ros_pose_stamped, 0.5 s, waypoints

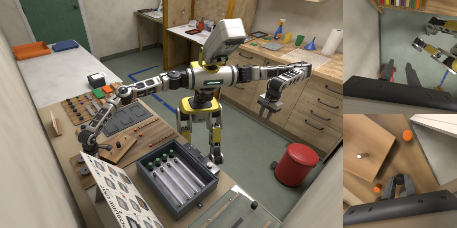R 366 -675 27, 0 0 -100, 99 15 0, 23. L 323 231 203, 0 0 -100, -93 -37 0, 32. Base. Camera 1036 -410 888, -76 14 -64, 17 99 1
right_pose: {position: {x: 0.3663, y: -0.6751, z: 0.0268}, orientation: {x: 0.651, y: 0.759, z: 0.001, w: 0.001}}
right_gripper: {position: 0.0233}
left_pose: {position: {x: 0.3233, y: 0.2312, z: 0.2026}, orientation: {x: 0.827, y: -0.562, z: 0.002, w: 0.002}}
left_gripper: {position: 0.0325}
base: {forward: 0.0000, left: 0.0000, turn_left: 0.000}

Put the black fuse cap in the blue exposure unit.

right_pose: {position: {x: 0.3587, y: -0.6613, z: 0.0908}, orientation: {x: 0.651, y: 0.759, z: -0.001, w: -0.001}}
right_gripper: {position: 0.0004}
left_pose: {position: {x: 0.3228, y: 0.2319, z: 0.2026}, orientation: {x: 0.827, y: -0.562, z: 0.002, w: 0.002}}
base: {forward: 0.0001, left: 0.0000, turn_left: 0.000}
